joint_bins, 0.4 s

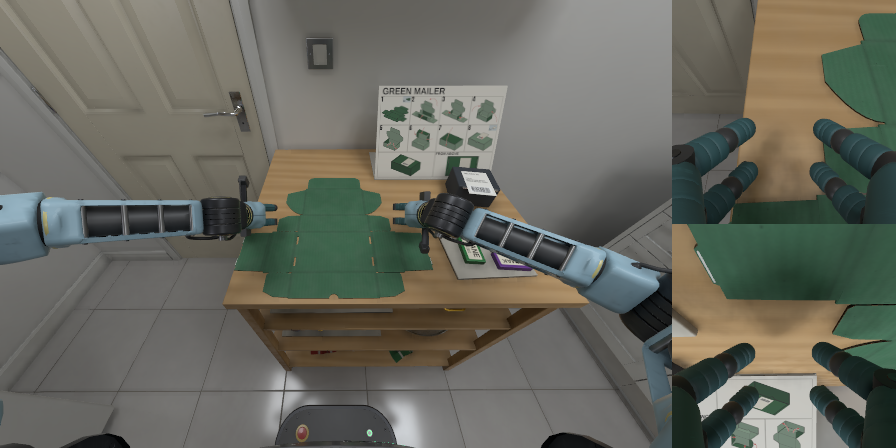R joints 63 55 -75 112 -148 65 155, 592 -209 50, 72 0 -69, 0 100 0, 39, tips 19 -28 131, 19 28 131, -19 28 131, -19 -28 131. L joints 106 50 -125 112 -141 50 -2, 591 213 48, 72 0 -69, 0 -100 0, 40, tips 19 28 131, 19 -28 131, -19 -28 131, -19 28 131. Torso joints 663. Base. Head 0 47. Camera 133 0 502, 68 0 -73, 0 -100 0

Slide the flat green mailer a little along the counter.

127 126 119 124 121 123 135 92 128 128 128 128 128 128 128 128 128 128 128 128 115 130 133 126 117 128 131 91 128 128 128 128 128 128 128 128 128 128 128 128 128 128 128 128 128 128
